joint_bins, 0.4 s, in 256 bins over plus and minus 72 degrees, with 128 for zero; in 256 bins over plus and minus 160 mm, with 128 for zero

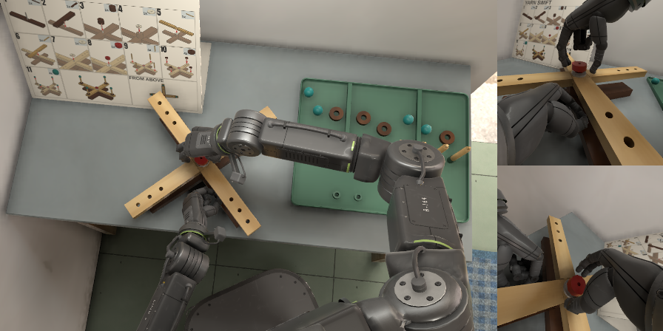R joints 39 34 -67 91 56 -44 -10, 485 -53 98, 0 3 -100, 52 85 3, 46, tips 12 10 104, 20 69 105, 5 69 105, -8 35 54, -18 33 49. L joints -1 13 -47 90 -20 -27 92, 405 -53 34, 15 -69 -71, -98 -21 -1, 0, tips 13 -36 101, 14 -44 102, 6 -37 60, -8 -33 53, -18 -33 49. Torso joints 856. Base. Camera 186 -37 1130, 23 -10 -97, -40 -92 0

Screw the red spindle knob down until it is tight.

124 145 137 144 147 131 129 147 128 128 128 128 128 128 128 128 128 128 128 128 128 128 129 128 128 128 128 128 128 128 27 126 147 135 125 113 134 128 128 130 128 128 130 128 128 129 128 128 128 128
